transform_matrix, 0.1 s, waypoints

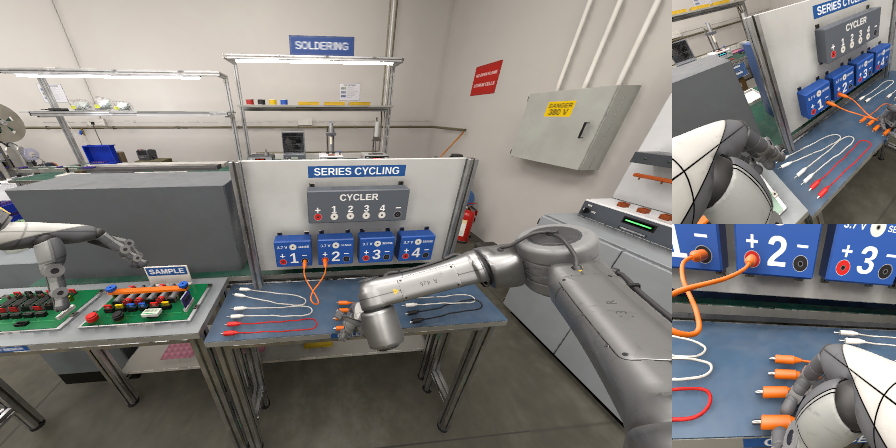R 607 -65 763, 17 44 -88, 94 -35 0, 4, tips 17 36 123, 18 66 123, 7 47 80, -11 44 71. L 512 401 1059, -12 -32 -94, -94 34 1, 104, tips 9 10 133, 25 -112 135, 6 -113 135, -11 -113 131. Base. Camera 146 -6 1340, 90 -7 -44, -8 -100 0
right matrix: 0.312 0.935 0.169 0.607 0.825 -0.355 0.440 -0.065 0.472 0.002 -0.882 0.763; gripper: 0.004; thumb: 0.017 0.036 0.123; index: 0.018 0.066 0.123; middle: 0.007 0.047 0.080; ring: -0.011 0.044 0.071
left matrix: -0.318 -0.940 -0.121 0.512 -0.884 0.340 -0.320 0.401 0.343 0.005 -0.939 1.059; gripper: 0.104; thumb: 0.009 0.010 0.133; index: 0.025 -0.112 0.135; middle: 0.006 -0.113 0.135; ring: -0.011 -0.113 0.131
base: 0.000 0.000 0.000

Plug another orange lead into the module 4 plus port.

right matrix: 0.303 0.939 0.161 0.606 0.828 -0.343 0.442 -0.065 0.471 -0.001 -0.882 0.761; gripper: 0.001; thumb: 0.017 0.041 0.121; index: 0.018 0.064 0.122
left matrix: -0.317 -0.941 -0.119 0.513 -0.886 0.339 -0.317 0.401 0.338 0.005 -0.941 1.059
